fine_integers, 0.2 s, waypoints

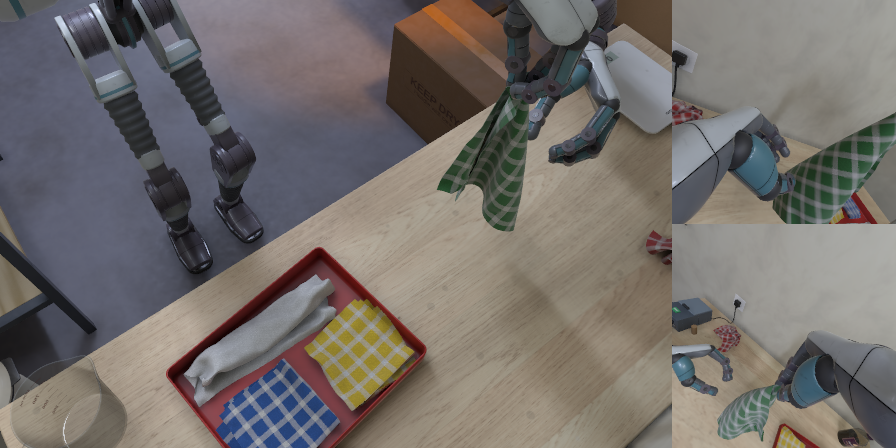R 794 233 1283, -1 0 -100, 98 21 -1, 0, tips 20 52 154, 30 65 156, 7 62 154. L 798 357 1079, 7 -91 -41, -100 -8 0, 28, tips 21 -34 153, 30 -82 154, 6 -83 154. Base. Camera 1067 -233 1790, -41 29 -87, 58 81 0
79404,23279,128323,-19664,-24402,117,0,1975,5154,15362,2981,6511,15565,687,6224,15372,79794,35655,107851,15795,-14673,10254,2800,2104,-3395,15284,2991,-8211,15437,564,-8258,15393,0,0,0

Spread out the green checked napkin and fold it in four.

79408,23305,128327,-19668,-24401,110,0,2594,8699,13744,2847,3911,14387,682,5349,14918,79783,35654,107849,15797,-14672,10256,2783,2087,-3407,15284,2975,-8203,15416,562,-8240,15389,1,-4,-1
